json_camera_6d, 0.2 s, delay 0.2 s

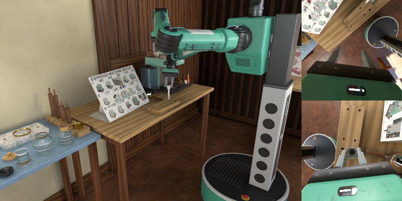R 129 -106 1676, -13 99 -6, -93 -10 36, 32. L 59 -280 1372, 2 93 36, 100 -2 0, 64. Base. Camera 628, -2 -94 -35
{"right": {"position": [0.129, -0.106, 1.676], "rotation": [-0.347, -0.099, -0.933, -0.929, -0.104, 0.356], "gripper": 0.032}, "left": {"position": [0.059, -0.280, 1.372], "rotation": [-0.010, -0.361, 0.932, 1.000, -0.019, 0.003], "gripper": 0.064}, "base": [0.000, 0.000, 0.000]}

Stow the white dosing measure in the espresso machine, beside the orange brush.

{"right": {"position": [0.154, -0.161, 1.690], "rotation": [-0.354, -0.098, -0.930, -0.925, -0.106, 0.364], "gripper": 0.022}, "left": {"position": [0.059, -0.280, 1.372], "rotation": [-0.010, -0.361, 0.932, 1.000, -0.019, 0.003], "gripper": 0.064}, "base": [0.000, 0.000, 0.000]}
